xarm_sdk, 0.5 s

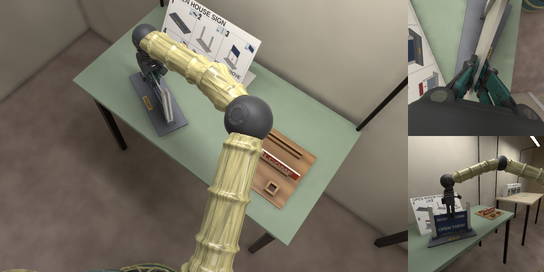R 883 -28 148, 0 1 -100, -51 86 1, 5. Camera 162 -236 1237, 41 0 -91, 5 -100 2
arm.set_servo_cartesian([882.8, -27.9, 148.5, 179.6, 0.2, -149.7])
arm.set_gripper_position(41)

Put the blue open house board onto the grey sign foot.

arm.set_servo_cartesian([883.1, -28.1, 148.2, 179.6, 0.2, -149.7])
arm.set_gripper_position(294)
